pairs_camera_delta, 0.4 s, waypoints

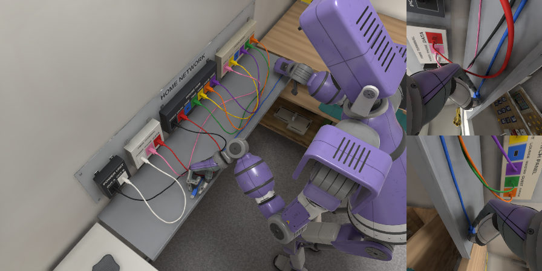R 380 -305 1488, 43 -16 89, -84 -43 33, 8, tips 15 31 124, 15 63 125, 6 43 74, -10 40 66. L -29 194 1161, -27 95 16, 92 30 -25, 8, tips 15 -31 124, 15 -64 126, 6 -44 74, -10 -40 66. Base. Camera 1077, -3 -57 -82

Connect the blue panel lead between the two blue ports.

R: position x=+0 y=+0 z=+0 grip=-5 thumb thumb_x=+0 thumb_y=+4 thumb_z=+0 index index_x=+0 index_y=-4 index_z=+0 middle middle_x=+0 middle_y=+0 middle_z=-1 ring ring_x=+0 ring_y=+0 ring_z=+0 | L: position x=+0 y=+0 z=+0 rotation rx=+0.0 ry=+0.0 rz=+0.0 grip=-7 thumb thumb_x=+0 thumb_y=-5 thumb_z=+0 index index_x=+0 index_y=+7 index_z=+0 middle middle_x=+0 middle_y=+0 middle_z=+0 ring ring_x=+0 ring_y=+0 ring_z=+0 | base forward=+0 left=+0 turn_left=+0.0
